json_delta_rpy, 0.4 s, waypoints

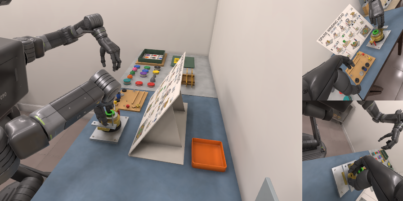R 464 -77 83, 11 8 -99, -45 89 2, 12, tips 14 33 124, 24 59 126, 6 59 126, -10 40 60, -21 40 54. L 434 274 162, 0 0 -100, -81 58 0, 61, tips 15 -9 124, 24 -85 126, 6 -85 125, -10 -40 66, -21 -40 59. Base. Camera 619 -703 533, 2 87 -50, 100 -1 3

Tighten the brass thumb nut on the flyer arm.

{"right": {"position": {"x": 0.6, "y": 0.1, "z": 0.2}, "rotation": {"roll": 0.1, "pitch": 0.0, "yaw": -2.2}, "grip": 0.17, "thumb": {"thumb_x": -0.3, "thumb_y": -3.3, "thumb_z": 0.5}, "index": {"index_x": 0.3, "index_y": 2.6, "index_z": 0.2}, "middle": {"middle_x": 0.9, "middle_y": 2.7, "middle_z": 0.4}, "ring": {"ring_x": 0.0, "ring_y": 0.1, "ring_z": 1.6}, "little": {"little_x": 0.9, "little_y": 0.4, "little_z": 0.5}}, "left": {"position": {"x": 0.3, "y": 0.0, "z": -0.1}, "thumb": {"thumb_x": -0.1, "thumb_y": -0.3, "thumb_z": 0.0}, "index": {"index_x": 0.0, "index_y": -0.3, "index_z": -0.1}, "middle": {"middle_x": 0.0, "middle_y": -0.1, "middle_z": 0.0}, "ring": {"ring_x": 0.0, "ring_y": -0.2, "ring_z": -0.6}, "little": {"little_x": -0.7, "little_y": 0.0, "little_z": -0.6}}}
